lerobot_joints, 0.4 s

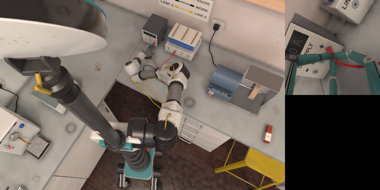R joints 76 11 -124 83 13 -86 -50, 750 -59 943, 85 -36 -38, -35 15 -93, 2, tips 0 -6 197, 6 6 200, -5 5 199. Torso joints 451. Base. Camera -176 -207 2282, 37 12 -92, 11 -99 -8
{"j1.pos": 76.1, "j2.pos": 11.4, "j3.pos": -124.3, "j4.pos": 82.8, "j5.pos": 13.3, "j6.pos": -86.2, "j7.pos": -50.4, "grip.pos": 1, "thumb_x.pos": 0.0, "thumb_y.pos": -6.1, "thumb_z.pos": 197.5, "index_x.pos": 6.2, "index_y.pos": 6.1, "index_z.pos": 199.6, "middle_x.pos": -5.0, "middle_y.pos": 4.8, "middle_z.pos": 199.3, "t1.pos": 451.4, "forward.pos": 0.0, "left.pos": 0.0, "turn_left.pos": 0.0}

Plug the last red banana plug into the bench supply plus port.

{"j1.pos": 76.0, "j2.pos": 11.2, "j3.pos": -124.1, "j4.pos": 83.5, "j5.pos": 13.2, "j6.pos": -87.5, "j7.pos": -50.3, "grip.pos": 13, "thumb_x.pos": 0.0, "thumb_y.pos": 10.8, "thumb_z.pos": 191.1, "index_x.pos": -18.5, "index_y.pos": -10.9, "index_z.pos": 186.7, "middle_x.pos": 19.0, "middle_y.pos": -10.2, "middle_z.pos": 186.4, "t1.pos": 451.4, "forward.pos": 0.2, "left.pos": 0.1, "turn_left.pos": 0.0}
